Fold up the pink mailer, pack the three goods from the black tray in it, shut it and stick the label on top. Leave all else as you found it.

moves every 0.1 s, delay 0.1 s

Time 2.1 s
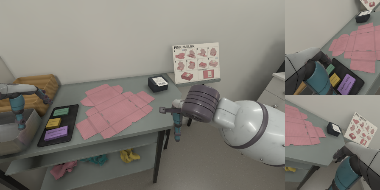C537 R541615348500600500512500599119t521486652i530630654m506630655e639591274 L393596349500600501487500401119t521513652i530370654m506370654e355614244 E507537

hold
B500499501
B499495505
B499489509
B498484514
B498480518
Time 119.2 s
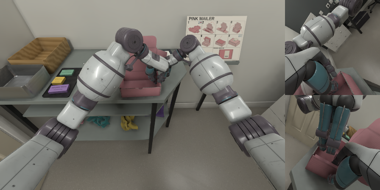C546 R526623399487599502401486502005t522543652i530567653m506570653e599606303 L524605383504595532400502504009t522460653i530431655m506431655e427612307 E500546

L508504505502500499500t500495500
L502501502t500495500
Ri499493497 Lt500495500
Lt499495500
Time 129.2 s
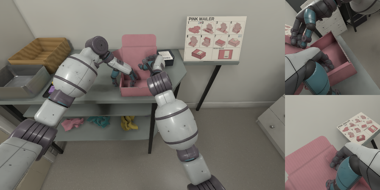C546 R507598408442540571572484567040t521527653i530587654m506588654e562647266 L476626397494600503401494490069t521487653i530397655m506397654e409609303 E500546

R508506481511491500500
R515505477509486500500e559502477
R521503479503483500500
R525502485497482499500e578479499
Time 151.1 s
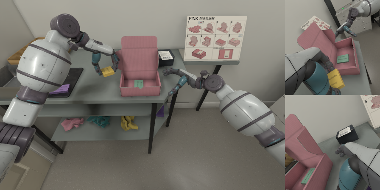C546 R538625396411546497496499600119t521467640i530649641m505650642e632614266 L464599393501600501409501459052t521484653i530411655m506411655e397604301 E500546

L554505500500518499500
L553510502500517499500
L551516504500517500500
L545526505500516500500
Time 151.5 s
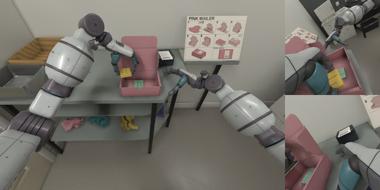C546 R538625396411546497496499600119t521467640i530649641m505650642e632614266 L488603394501600501401501485052t521484653i530411655m506411655e412602309 E500546

L536535506500513500500
L522542504500507500500
L510542502
L502531501
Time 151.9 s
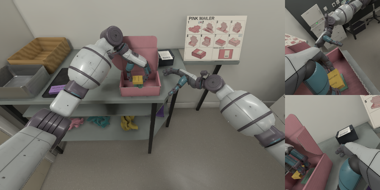C546 R538625396411546497496499600119t521467640i530649641m505650642e632614266 L499620396500600500400500497052t521484653i530411655m506411655e420606309 E500546

L500517500
L500507500
hold
hold
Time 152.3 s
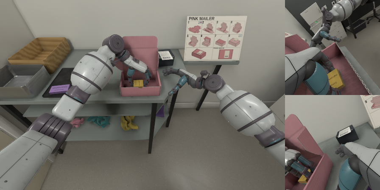C546 R538625396411546497496498600119t521467640i530649641m505650642e632615266 L499624396501600501400501497052t521484653i530411655m506411655e421608308 E500546

hold
L500501501
hold
L500501500
hold
L500500501
hold
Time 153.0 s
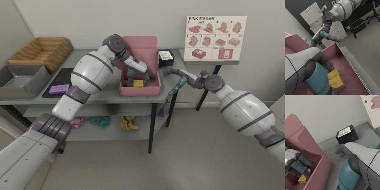C546 R538625396411546497496499600119t521467640i530649641m505650642e632615266 L499624396501600501400501497052t521484653i530411655m506411655e421608309 E500546

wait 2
Lt501490499i500506499m500503499
Lt500497500i500502500m500501500
Lt500501500i500499500m500499500
hold
Lt500501500i500499500m500499500
Li500499500m500499500
Lt500503500i500497500m500496500
Lt500506500i500490500m500491500
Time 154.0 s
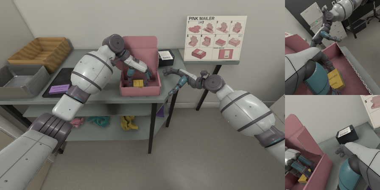C546 R538625396411546497496499600119t521467640i530649641m505650642e632614266 L499624396501600501400501497057t521486653i530408655m506409655e421607308 E500546

Li500489500m500489500
Lt500502500i500492500
Lt500498500
Lt500497500
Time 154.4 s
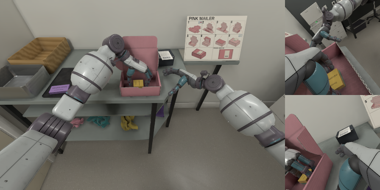C546 R538625396411546497496499600119t521467640i530649641m505650642e632614266 L499624396501600500400501497072t521490653i530397655m506397655e421607308 E500546

L500496499t500496500
L499479499
L496462499500499500500
L488456498500494499500
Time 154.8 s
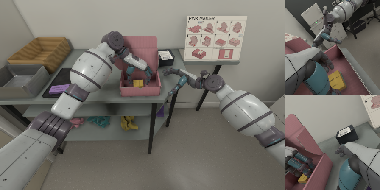C546 R538625396411546497496499600119t521467640i530649641m505650642e632614266 L498615396501600501400501496069t521487653i530397655m506397655e420604310 E500546

L478461497500489500500
L467470497500486500500
L461478497500483500500
L458486497499482500500
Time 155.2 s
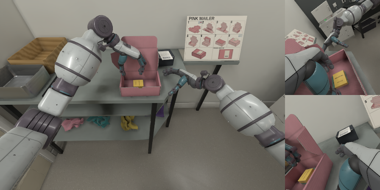C546 R538625396411546497496499600119t521467640i530649641m505650642e632615266 L485601395501600501403501476069t521487653i530397655m506397655e410603308 E500546

L457490497500482500500
L456494497500482500500
R499500500 L455496497500482500500
R494500500 L455497497500482500500
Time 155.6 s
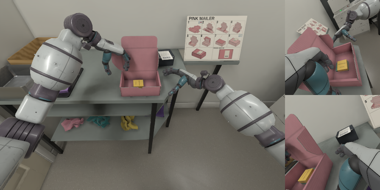C546 R538625396411546497496499600119t521467640i530649641m505650642e632615266 L466598394501600501413502450069t521487653i530397655m506397655e397604300 E500546

R489500500 L456499497500482500500
R485500499 L456501497500482500500
R482500499 L455501497500483500500
R481500499 L455502497500483500500
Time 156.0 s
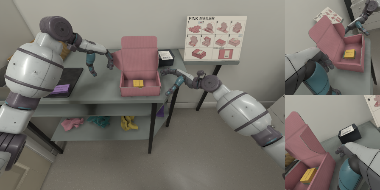C546 R532625395411546497496499600119t521467640i530649641m505650642e630615268 L447598392501600502430502429069t521487653i530397655m506397655e386606291 E500546

R481500499 L456503497500482500500
R481501499 L456504497500482501500
R483500499 L456506497499482501500
R490499500 L456506498500482500500
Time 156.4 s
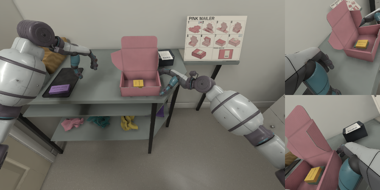C546 R524625395411546497496499600119t521467640i530649641m505650642e627617270 L427599391501600501452502412069t521487653i530397655m506397655e376607281 E500546

R497500500 L456508498500482500500e487504480
L457509497500482501500
L457510498500482501500
L457512498500482501500
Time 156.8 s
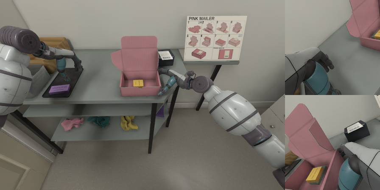C546 R523625395411546497496499600119t521467640i530649641m505650642e626617270 L408603391501600502478502402069t521487653i530397655m506397655e370608272 E500546

L458516498500482501500
L460520498500482500500
L464524498500483500500
L471532499500484501500
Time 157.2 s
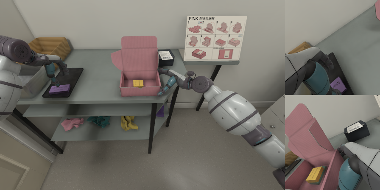C546 R523625395411546497496499600119t521467640i530649641m505650642e627617270 L390611390501600502505502400069t521487653i530397655m506397655e367610264 E500546

L479535499500487501500
L490523500500493501500
L498508500
L501501500
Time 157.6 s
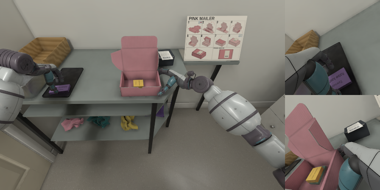C546 R523625395411546497496499600119t521467640i530649641m505650642e627617270 L385621390500600502517502401069t521487653i530397655m506397655e368614260 E500546

R500500500
hold
Lm500501500
L500503501t500499500i500501500
L500509501t500495500i500503500m500502500
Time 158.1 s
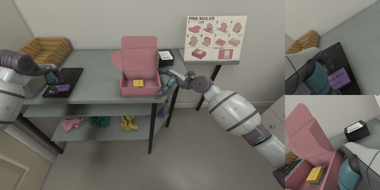C546 R523625395411546497496499600119t521467640i530649641m505650642e627617270 L385621390500600502517502401069t521487653i530397655m506398655e368614260 E500546

L499513502t500499500i500501500m500501500
L499514502t500497500i500502500m500502500
L500510501t500501500i500499500m500500499
L500505500
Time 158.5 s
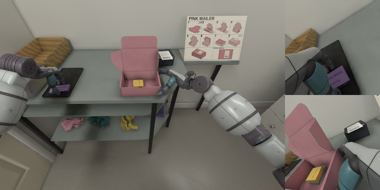C546 R523625395411546497496498600119t521467640i530649641m505650642e626617270 L384626390500600501517501401064t521484653i530399655m506399655e369615260 E500546

Lm500499500
hold
Rm501499500
Rt500504502i500496503m501496503 Lt500497500i500504500m500504500
Rt500505503i500495504m500495504 Lt500496500i500505500m500505500
Ri500498502m500495504 Lt500496500i500505500m500505500
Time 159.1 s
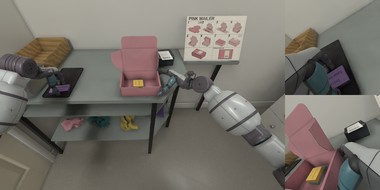C546 R523625395411546497496498600119t521468641i530647642m506647643e626617270 L384626390500600501517501401063t522484653i530400655m506400655e369615260 E500546

Rt500500501i500502499m500495504 Lt500496500i500505500m500505500
Rt500497498m500495503 Lt500496500i500505500m500505500
Rm500495504 Lt500495500i500506500m500505500
Rm500495503 Li500506500m500505500
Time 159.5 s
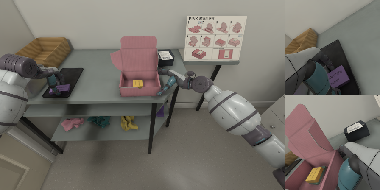C546 R523625395411546497496498600119t521468642i530648642m506641648e626617270 L384626390500600501517501401056t522483653i530406655m506407655e369615260 E500546

Rm500495503 Lt500495500i500506500m500505500
Rm500494503 Lt500499500i500501500m500501500
Rt501502501i500496502m500499500 Lt500494499i500503499
Rt501506503i499494503m500499499 Lt500489499i500505499m500501499
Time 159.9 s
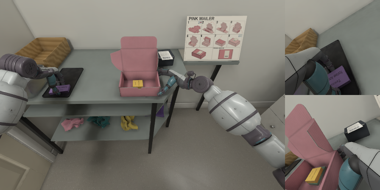C546 R523625395411546497496498600119t521467640i530648642m506636652e626617270 L384626390500600501517501401052t521483654i530410655m506410655e369615260 E500546

Rt501510505i499492504m500498500 Lt501486499i500507499m500503499
Rm500496501 Li500507499
Rt500508503i500494503m500492502 Lt501486498i500509498m500505499
Ri500494503m500491503
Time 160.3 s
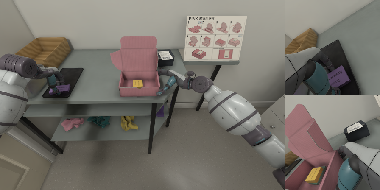C546 R523625395411546497496498600119t521473644i529642645m506637651e626617270 L384626390500600501517501401050t521481653i530410655m506410654e369615260 E500546

Rt499506502i500493503
Rm500491502
Rt498504501 L501499501501501500500
L504488501501505500500
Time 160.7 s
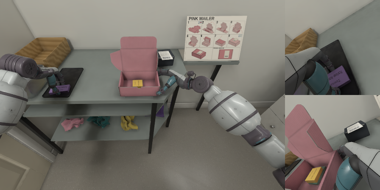C546 R523625395411546498496498600119t522475645i529642645m506637652e626617270 L384626390500600501517501401049t521481653i530411654m506411654e368615260 E500546

L509475501501509500500
L520469501500513500500
L530472501500516500500
L537476501500518500500
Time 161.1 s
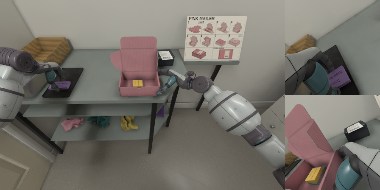C546 R523625395411546498496498600119t521476645i529642645m506637652e627617270 L391616391500600502501502400049t521481653i530411654m506411654e368611264 E500546

L540481501500519500500
Rt498502501i501493504m500490502 L541483501500519500500
L542485502500518499500
L542487502499518499500
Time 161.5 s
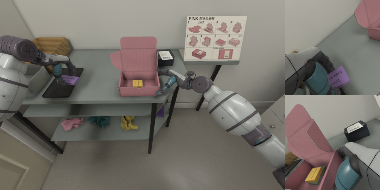C546 R523625395411546498496498600119t521475645i530642646m506637652e627617270 L408608391499600502473502404049t521481653i530411654m506411654e371609272 E500546

L543489502499518499500
L543489502500518499500
L543490502500518499500
L543491502500518500500
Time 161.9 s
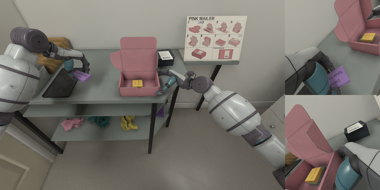C546 R523625395411546498496498600119t521474645i530642646m507636652e627617270 L426603392500600502448502414049t521481653i530411654m506411654e377607281 E500546

L543493503500518500500
L544493503500518499500
L544494502499518499500
L544496502499518500500e526498524
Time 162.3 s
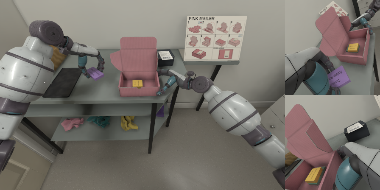C546 R523625395411546498496498600119t521474645i530642646m507636652e627617270 L446600392501600502427502432049t521481653i530411654m506411654e386605291 E500546

L544497503500518500500
L544498503500518499500
L543498503500518499500
L543502503500518500500
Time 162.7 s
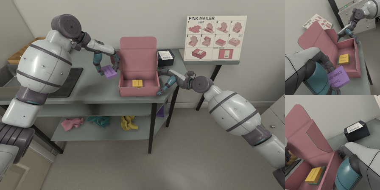C546 R523625395411546498496498600119t521474645i531642646m507636652e627617270 L465598393501600501411501454049t521481653i530411654m506411654e398603301 E500546

L544504503500518500500
L544508503500518499500
L542512503500518499500
Rt500503501m499491502 L539519503500517500500
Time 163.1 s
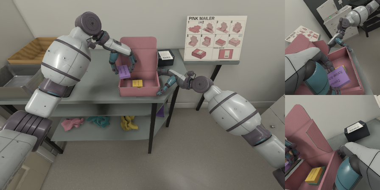C546 R523625395411546498496498600119t521474645i531642646m507636652e626617270 L484601395501600501402502481049t521481653i530411654m506411654e411601309 E500546

L534527503500514500500
L524538502500508500500
L513540501500503500500
L505529500
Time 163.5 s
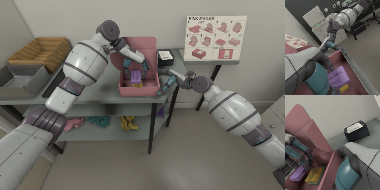C546 R523625395411546498496498600119t522474645i531642646m507636652e626617270 L497614395501600500400501498049t521481653i530411654m506411654e419604310 E500546

L501514500
hold
L499502500
hold
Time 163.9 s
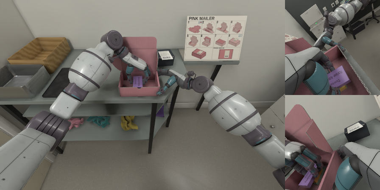C546 R523625395411546498496498600119t521474645i530642646m507636652e626617270 L498620396501600500400501498049t521481653i530411654m506411654e419606309 E500546

hold
L500500500
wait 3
Rt499505501i500490503m499490501 Lt501490499i500506499m500503499
Rt499510503i499486504m499488502 Lt500497500i500502500m500501500
Rt499511503m499487502 Lt500501500i500499500m500499500
hold
Li500499500m500499500
Lt500501500i500499500m500499500
Lt500503500i500497500m500497500
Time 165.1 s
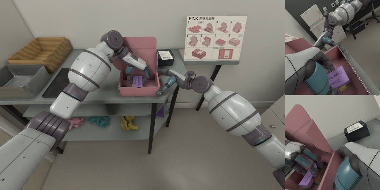C546 R523625395411546498496498600119t522475645i530639646m506636652e627617270 L498619396501600500400501498053t521483653i530409655m506409655e419606309 E500546

Lt500506500i500491500m500491500
Lt500508500i500488500m500488500
Lt500507500i500489500m500489500
Lt500503500
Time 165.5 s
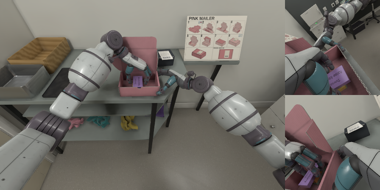C546 R523625395411546498496498600119t522475645i530639646m506636652e627617270 L498620396501600500400501498073t521490653i530397655m506397655e419606309 E500546

hold
Rt497509502i501489504m499486502 Lt500499500
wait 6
L500480498
L499460497500499498500
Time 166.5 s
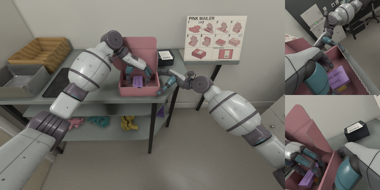C546 R523625395411545498496498600119t521475645i530639646m506636652e627617270 L498619395501600500400501498075t521490653i530395655m506394655e419605310 E500546

L496452494499495492500
L493457491497491487500
L490459489496489485500
L489459489496489484500
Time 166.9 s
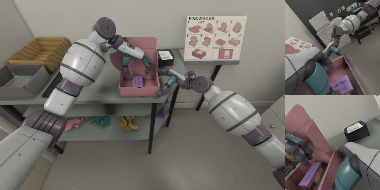C546 R523625395411545498496498600119t521475645i530639646m506636652e627617270 L496599392514599499402514489075t521490653i530395655m506394655e415605309 E500546

L488460490496490484500
L488460492497490484500
L488460496497489484500
L488460501496489484500
